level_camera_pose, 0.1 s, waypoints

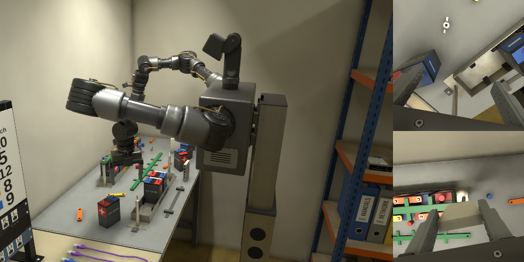R -342 497 1682, -23 97 1, 6 1 100, 56. L -248 593 1063, 0 100 0, 91 0 41, 98. Base. Camera 749, 2 33 94, 100 -5 0
R415624671477597501506501600056 L438648516500600500591500541098 B500500500

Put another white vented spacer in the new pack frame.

R425624641479597492476502597053 L419650498500600500559500581098
